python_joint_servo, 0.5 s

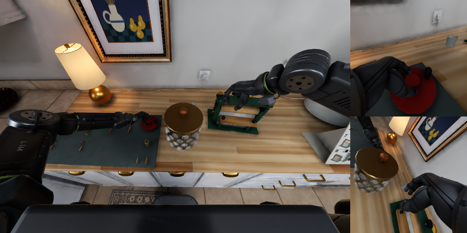R joints 90 75 -76 131 85 -66 23, 432 -236 340, 1 1 -100, 82 58 1, 26, tips 13 20 104, 20 59 105, 5 59 106, -8 34 55, -18 33 50. L joints 75 42 -123 76 63 5 72, 577 158 40, -3 -57 -82, -100 5 -1, 30, tips 12 -16 104, 20 -60 105, 6 -58 105, -8 -34 55, -18 -33 49. Torso joints 910. Base. Head 0 52. Camera 129 -30 660, 61 2 -79, 0 -100 -2
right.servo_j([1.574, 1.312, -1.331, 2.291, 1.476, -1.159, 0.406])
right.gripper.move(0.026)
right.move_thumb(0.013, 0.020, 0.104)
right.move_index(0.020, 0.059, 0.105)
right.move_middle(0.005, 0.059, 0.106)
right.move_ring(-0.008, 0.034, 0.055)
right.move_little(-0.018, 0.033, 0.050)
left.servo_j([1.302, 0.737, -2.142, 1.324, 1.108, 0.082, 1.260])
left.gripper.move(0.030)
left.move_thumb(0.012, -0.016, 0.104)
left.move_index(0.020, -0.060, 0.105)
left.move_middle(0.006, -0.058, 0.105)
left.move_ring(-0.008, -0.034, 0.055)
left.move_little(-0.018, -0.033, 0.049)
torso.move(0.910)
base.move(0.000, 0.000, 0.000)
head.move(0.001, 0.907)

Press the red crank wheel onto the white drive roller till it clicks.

right.servo_j([1.575, 1.314, -1.330, 2.294, 1.476, -1.160, 0.407])
right.gripper.move(0.027)
right.move_thumb(0.012, 0.019, 0.104)
right.move_little(-0.018, 0.033, 0.049)
left.servo_j([1.357, 0.817, -2.087, 1.449, 1.103, -0.044, 1.223])
left.gripper.move(0.013)
left.move_thumb(0.015, -0.040, 0.098)
left.move_index(0.018, -0.047, 0.102)
left.move_middle(0.005, -0.044, 0.100)
left.move_ring(-0.008, -0.034, 0.051)
left.move_little(-0.017, -0.034, 0.046)
